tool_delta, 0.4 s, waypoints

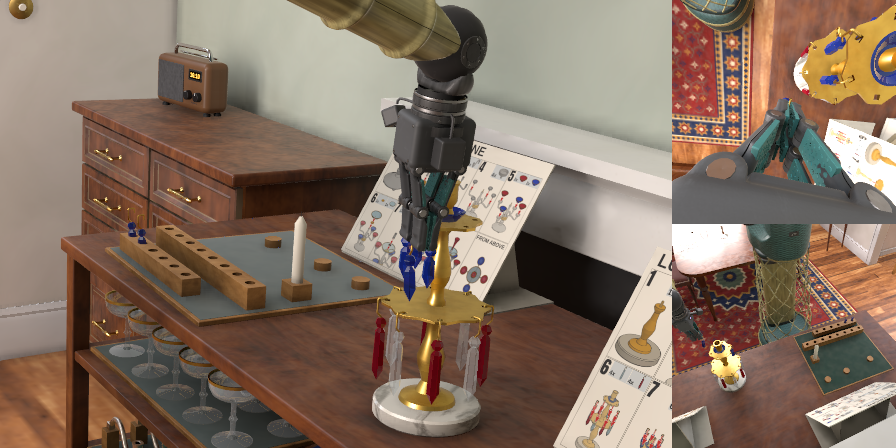R 126 358 1310, -5 99 10, 92 1 39, 2. Base. Camera 657, 2 26 96, 100 -7 0

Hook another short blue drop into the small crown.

R470573486503512481498 B500500500
